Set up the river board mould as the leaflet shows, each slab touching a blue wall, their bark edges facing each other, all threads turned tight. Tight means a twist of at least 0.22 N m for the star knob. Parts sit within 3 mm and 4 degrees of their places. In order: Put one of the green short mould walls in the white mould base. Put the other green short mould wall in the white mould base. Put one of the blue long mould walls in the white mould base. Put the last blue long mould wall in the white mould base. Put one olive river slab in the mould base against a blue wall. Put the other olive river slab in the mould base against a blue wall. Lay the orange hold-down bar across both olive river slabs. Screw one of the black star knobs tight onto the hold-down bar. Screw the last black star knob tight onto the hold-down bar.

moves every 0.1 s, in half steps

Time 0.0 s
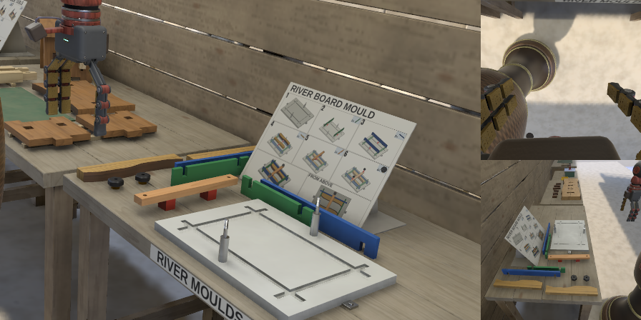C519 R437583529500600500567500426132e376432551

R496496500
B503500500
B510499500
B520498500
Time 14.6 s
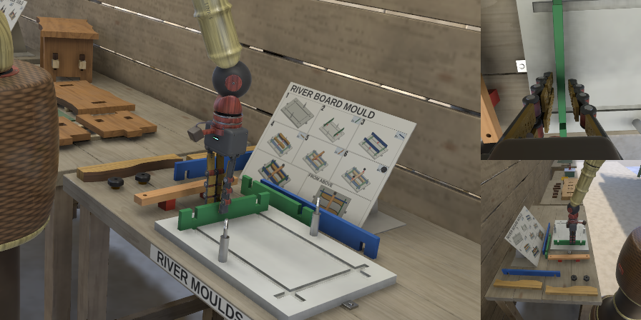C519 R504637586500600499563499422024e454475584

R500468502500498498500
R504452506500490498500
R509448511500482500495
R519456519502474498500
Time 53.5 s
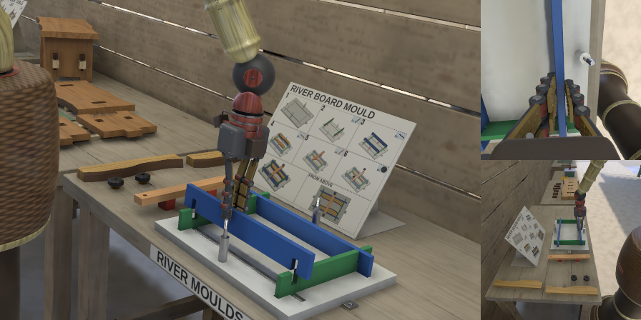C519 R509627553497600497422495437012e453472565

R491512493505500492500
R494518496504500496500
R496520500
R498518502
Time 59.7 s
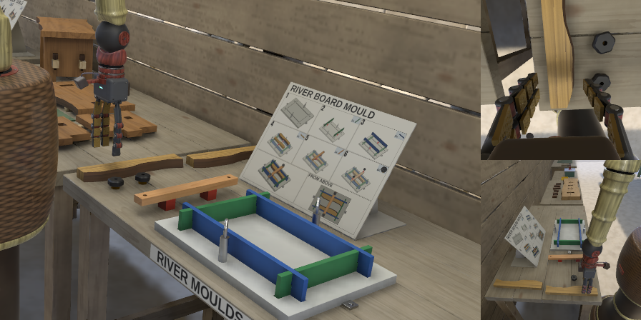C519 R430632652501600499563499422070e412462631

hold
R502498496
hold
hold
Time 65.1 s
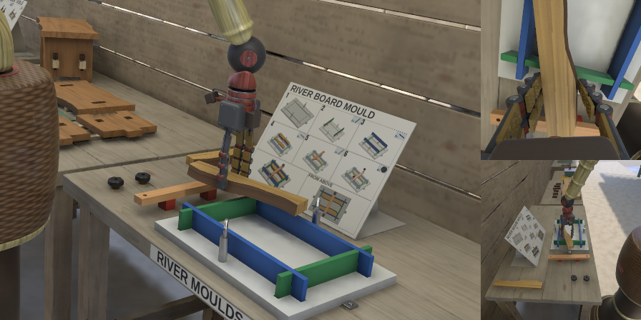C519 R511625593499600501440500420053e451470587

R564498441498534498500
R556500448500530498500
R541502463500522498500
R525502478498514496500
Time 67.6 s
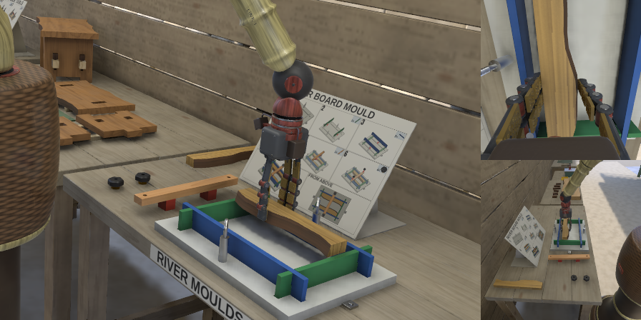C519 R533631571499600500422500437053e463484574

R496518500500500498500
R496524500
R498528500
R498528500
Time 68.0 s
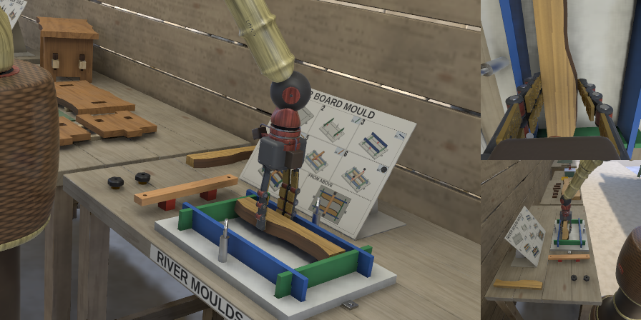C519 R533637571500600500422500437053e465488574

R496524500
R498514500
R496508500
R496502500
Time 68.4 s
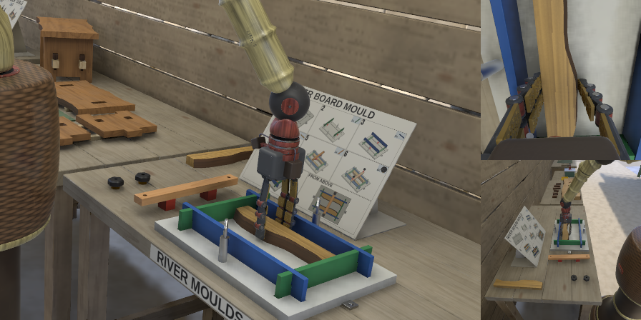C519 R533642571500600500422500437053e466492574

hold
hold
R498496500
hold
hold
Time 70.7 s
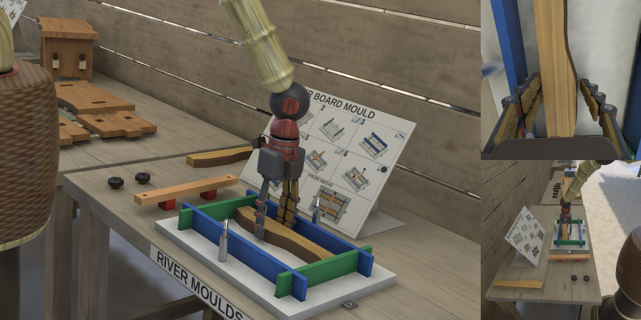C519 R533641571500600500422500437060e466491574

R496462500
R496456500
R503454508
R505462516500500500539
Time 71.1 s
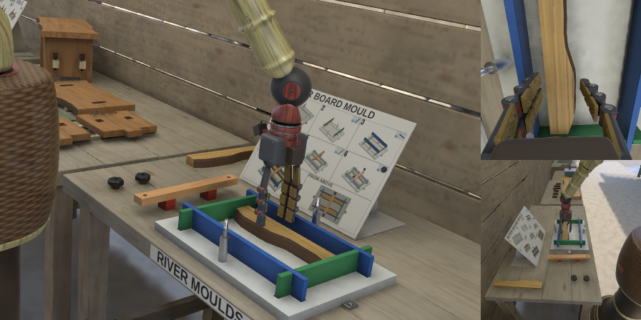C519 R533634571500600500422500437060e464485575

R510476521
R512488521500500500540
R505496514500500502540
R500496506500500500540
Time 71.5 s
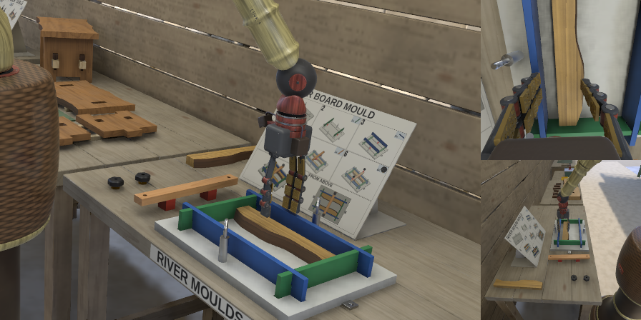C519 R536631576500600500422500437065e464485577

R498494500500500498538
hold
hold
hold
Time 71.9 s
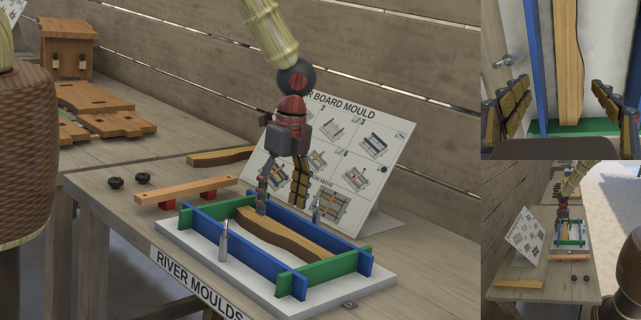C519 R536630576501600500422500437098e464484577

hold
R498500500
R498510500
R496524500
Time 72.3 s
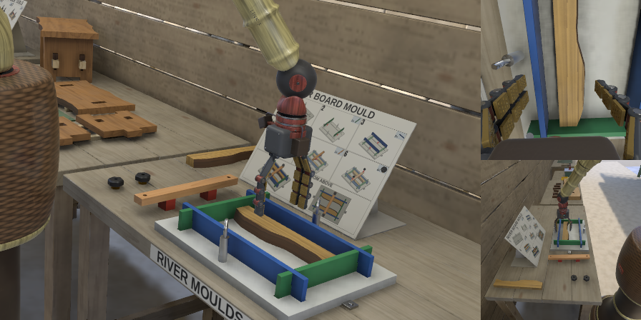C519 R536631576500600500422500437103e464485577

R496538500
R496546500
R502542506
R511530511
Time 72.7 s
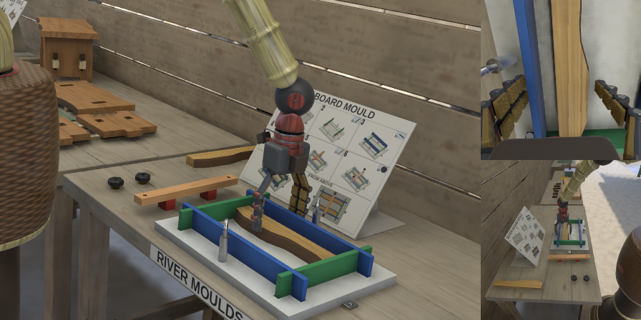C519 R536641576500600500422500437103e467493577

R517512517
R522502521
R524498522
R519498519
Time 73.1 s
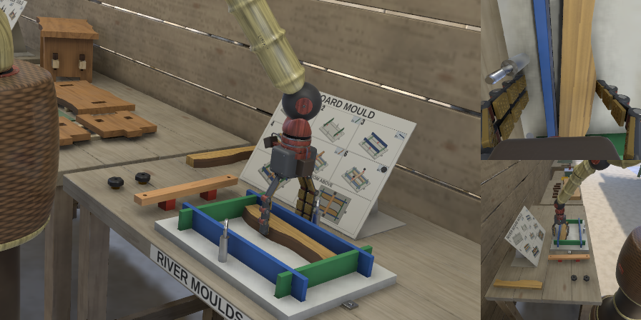C519 R540643579500600499422499437103e469497580

R515496513
R509496507502500498500
R506494506
hold
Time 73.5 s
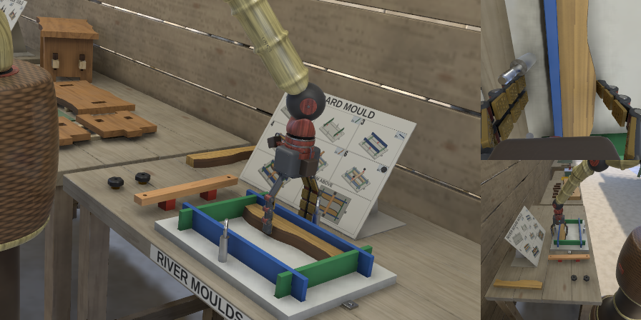C519 R542644581499600499422499437105e470499581

hold
R504490502
R500484500
R496464496
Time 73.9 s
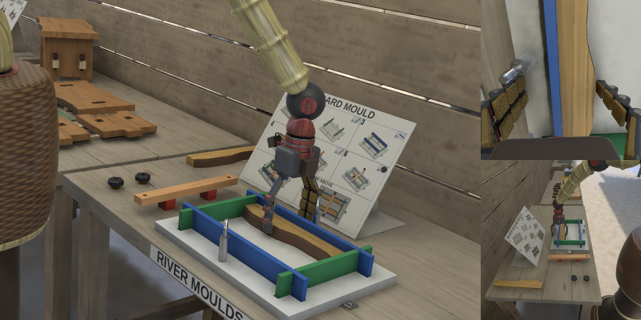C519 R542643581499600499422499437104e470498581

R492444499502498498500
R483432513502492500500
R476434534500486500467
R472448560500476500500
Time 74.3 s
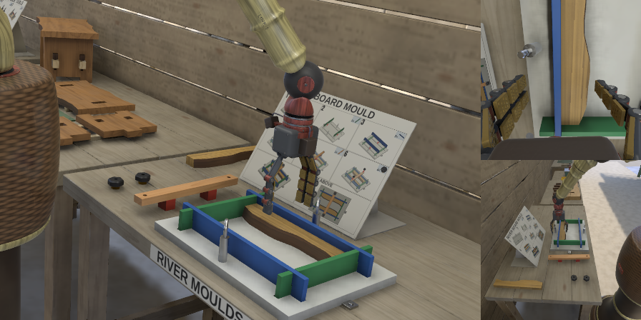C519 R540631584501600500426501433103e465487582

R466470581500470502500
R461488593500466502500
R461494597500464500500
R459494597500462500500
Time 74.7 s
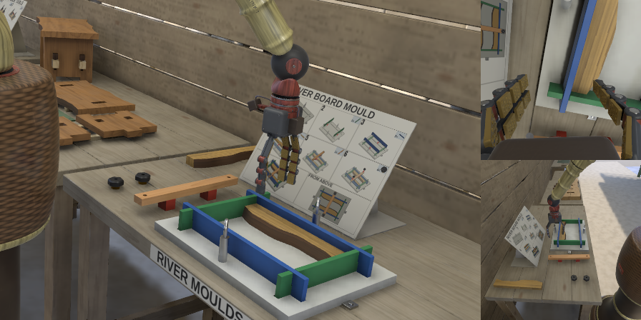C519 R533628603500600500444500417095e461482593

R459492595502462500500
R457494595502462500500
R457496595500464502500
R461494597500464500500
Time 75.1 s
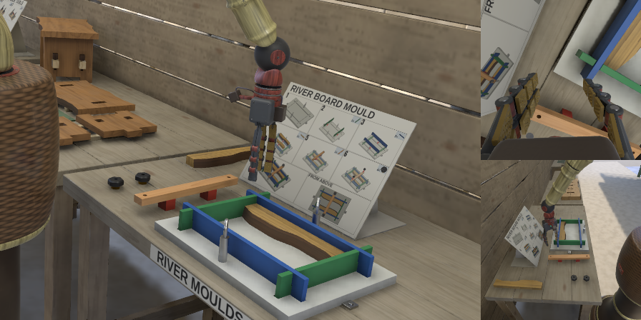C519 R525627624500600499469500405070e457480605

R461494597502464500500
R459494597502462500500
R459494597502462500500
R459494597502464500500
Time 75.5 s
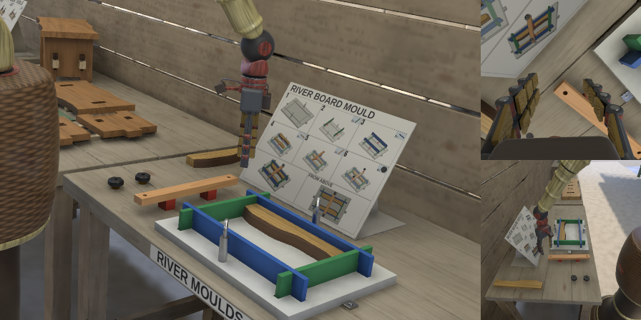C519 R517626645501600500497500400070e452479616

R459496595502464502500
R461494597500462502500
R461494597500462500500
R461494597502464500500
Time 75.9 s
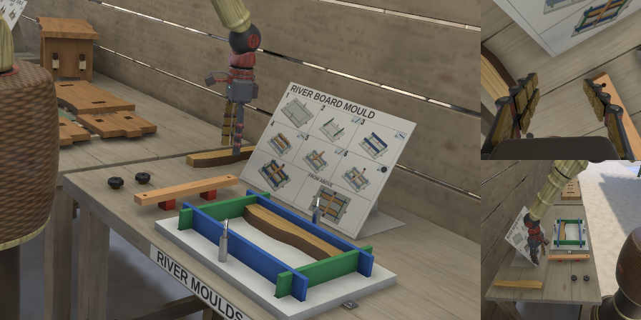C519 R510626664500600499521499402070e447480628

R459496595502464500500
R461496595502464500500
R460498591502464500500
R466508581502468500500
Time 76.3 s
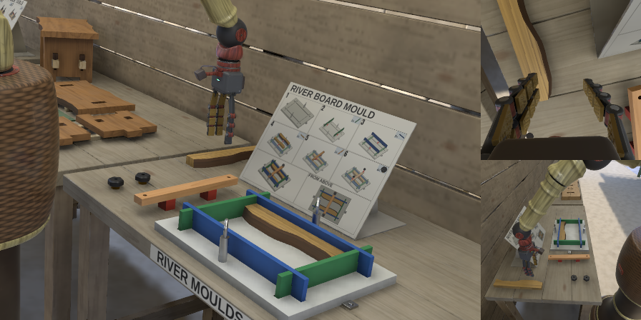C519 R502626684500600500546499411070e442483639

R475514566502474500500
R483520539500484502500
R491516519502492502500
R498506504502496500500
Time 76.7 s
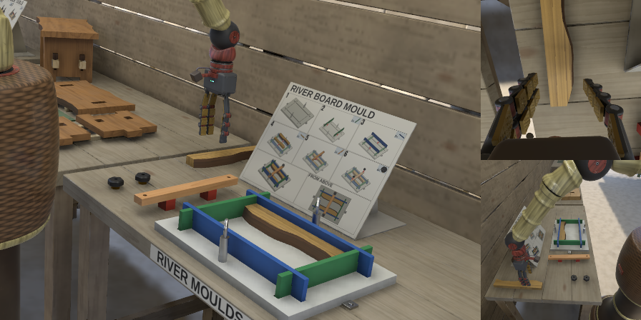C519 R497630698500600499561500420070e441489645

hold
hold
hold
hold
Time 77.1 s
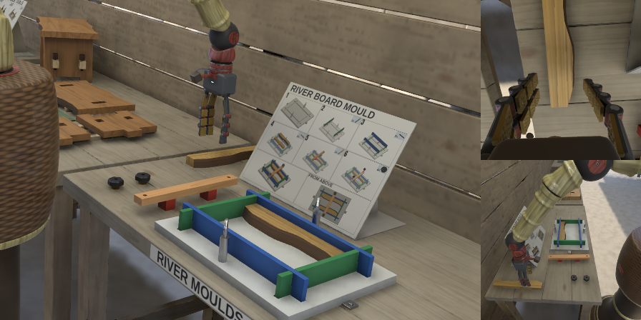C519 R497630698500600500561500421070e440489645

R500498498
R502498496
R502498494
hold
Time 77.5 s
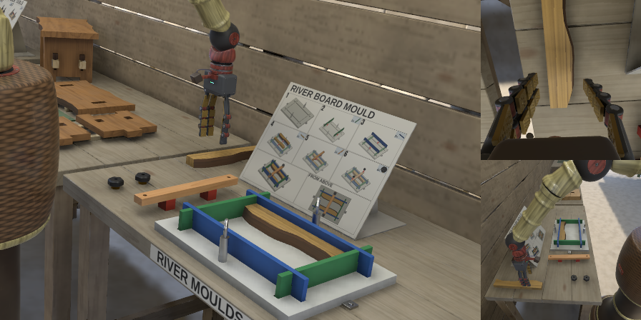C519 R497631698500600500561500421070e441489645

R500498496
hold
hold
R506502504
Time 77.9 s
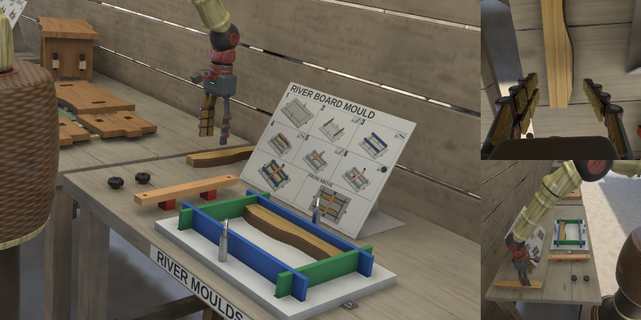C519 R497631698500600500561500421070e441489645

R515512509
R525524516
R532534522502502500500
R527540518
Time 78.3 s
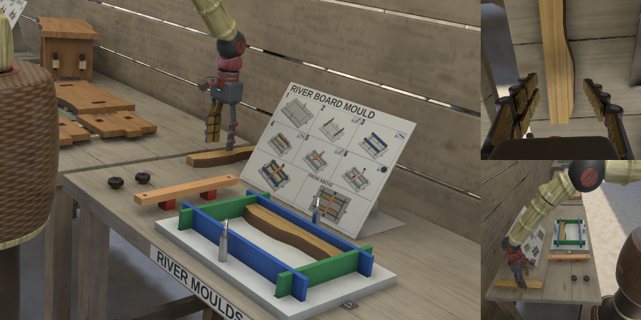C519 R503637702500600500561500420070e444497647

R519538513
R508536505
R504530500502500498485
R500524496
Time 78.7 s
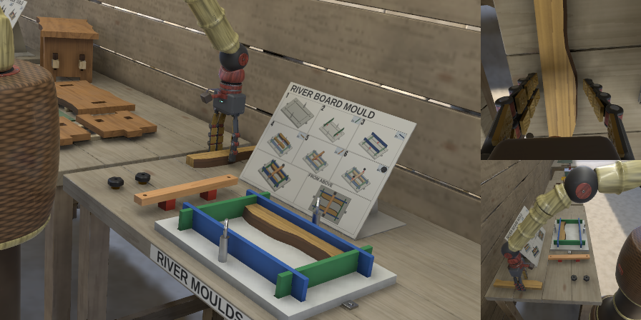C519 R505645703500600500560500420070e446506649

R500514498500500500500
hold
hold
R500496496
hold
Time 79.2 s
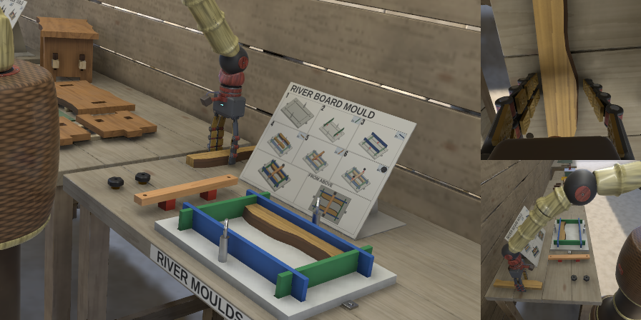C519 R505647704500600500560500420070e446508649

hold
hold
R500496498500500500474
hold
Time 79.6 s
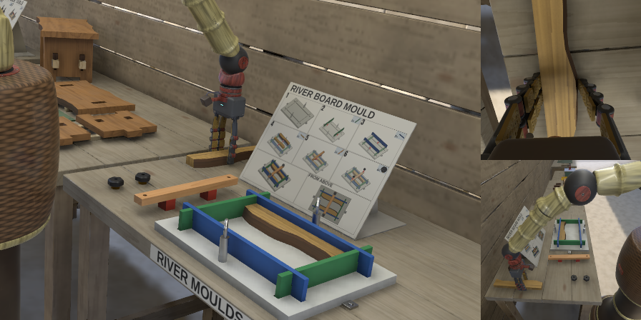C519 R505647703500600500560500420055e446508649

hold
hold
hold
hold
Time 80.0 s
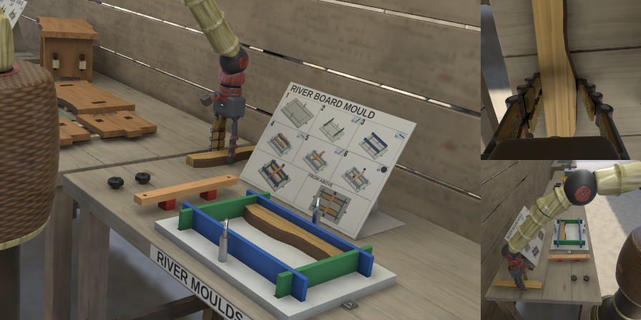C519 R505647703500600500561500420053e446508650

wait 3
R498496496
hold
hold
R498482496
R498466496
R502440498
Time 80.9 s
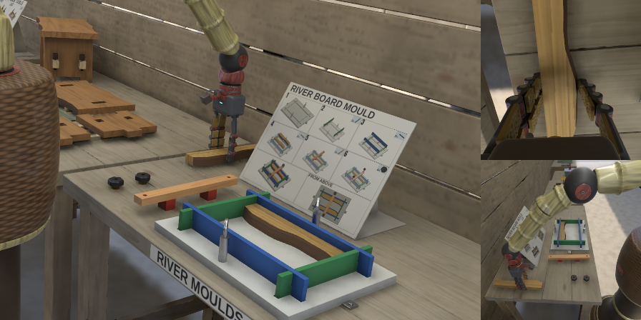C519 R505645703500600500560500420053e446506649

R499420492502498500500
R498412476502494500500
R493418458500490500500
R489436435500484500500
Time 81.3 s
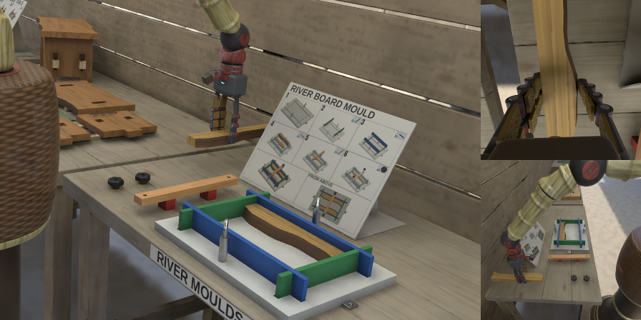C519 R504629699500600501564501423053e443491645

R486456415500480500500
R483476399498476500500
R480488393498474500500
R480494391498474500500
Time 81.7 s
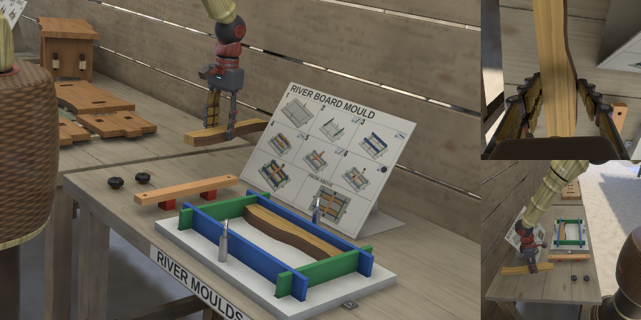C519 R500623679501600501576500435053e442478634

R480496391500474502500
R482496391500472502500
R482496391498472500500
R484496391498474500500
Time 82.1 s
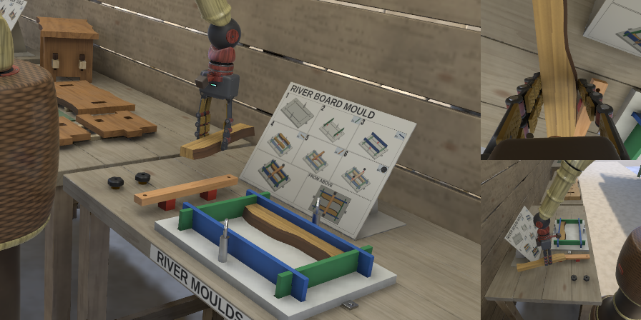C519 R496624656500600501588501452053e442471622

R486496391498474500500
R492496390500472500500
R498496390500472500500
R504496391500472500500
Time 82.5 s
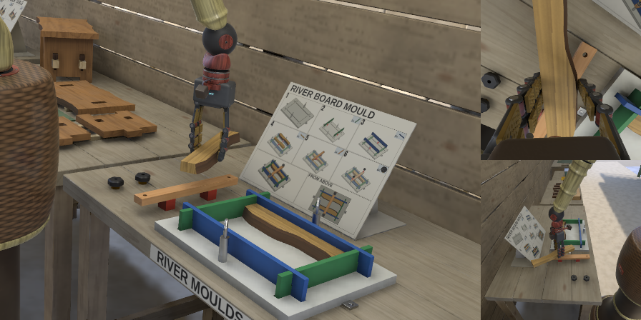C519 R494624633500600501596501471053e443466610

R510496393498472498500
R514498393498472498500
R521496396498472500500
R527496398498472500500
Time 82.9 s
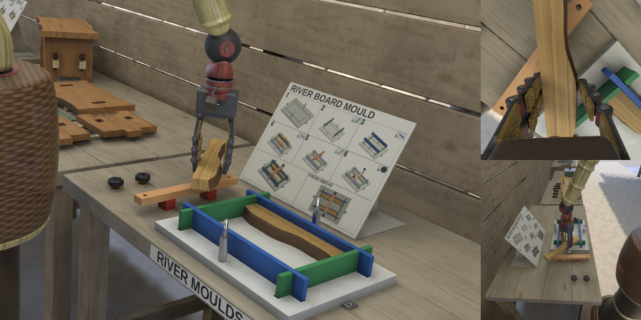C519 R498624610500600501600500492053e445465597

R535496397500472498500
R541496399500472498500
R545494403500472498500
R549496406498472500500
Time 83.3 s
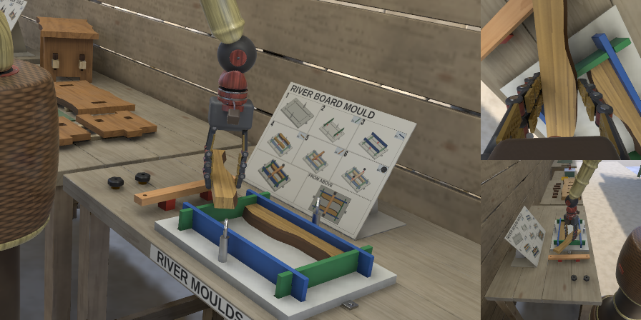C519 R505624591500600501599500511053e450467584

R552496408498472500500
R558496410498474498500
R560496412500474498500
R560496412500474498500
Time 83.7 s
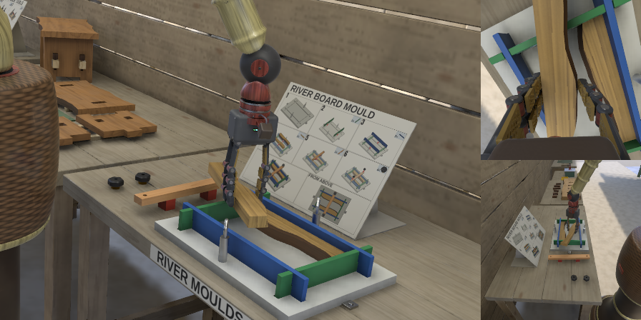C519 R516625571500600501595500531053e455472573

R562496411500474498500
R560496412498474498500
R560496412498474498500
R556496418500474498500
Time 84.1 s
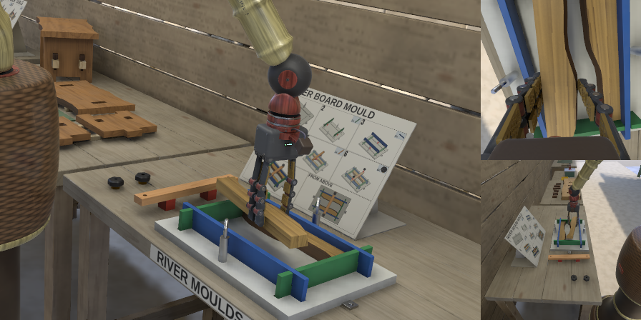C519 R531625549500600500586500551053e460479562

R549500426500478498500
R534500447500484498500
R520500469498490498500
R509496487
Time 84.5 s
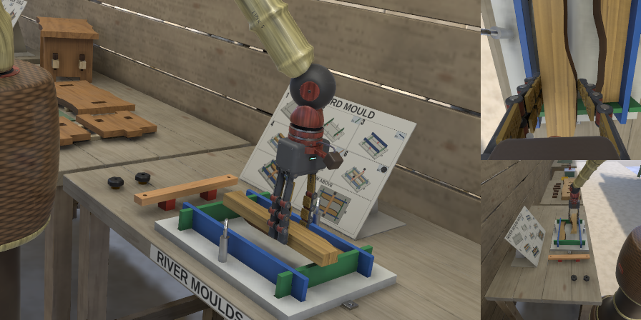C519 R539626537500600501579499562053e463485556

R500496500500500500500
R498494502
hold
hold
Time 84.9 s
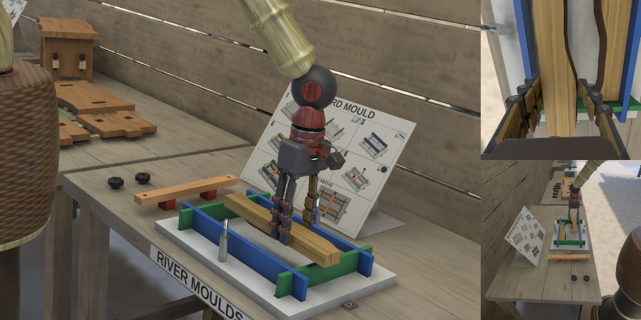C519 R540626537500600500578500562053e464486555

hold
R496494502
R494494504
hold
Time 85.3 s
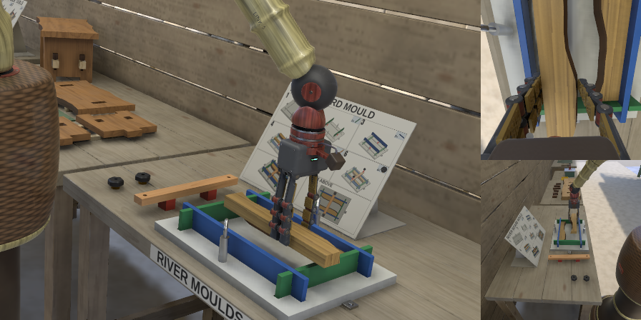C519 R539626537500600500578500562053e464486556

hold
hold
R489496509
R479498522
